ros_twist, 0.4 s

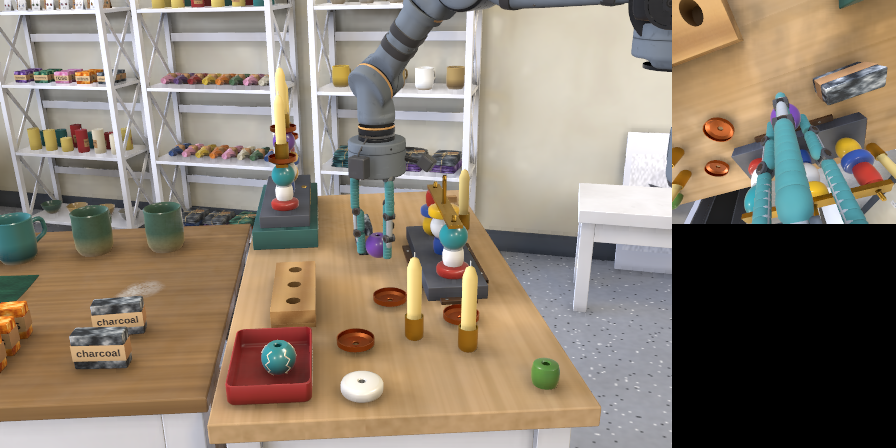R 669 98 46, 0 0 -100, 97 -26 0, 46. Base. Camera -155 914 519, 71 -61 -35, -66 -75 -3

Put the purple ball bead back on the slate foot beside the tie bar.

twist: {linear: {x: -0.031, y: -0.035, z: 0.226}, angular: {x: 0.00, y: 0.00, z: 0.07}}
gripper: {position: 0.045}
cmd_vel: {linear: {x: 0.000, y: 0.000}, angular: {z: 0.000}}
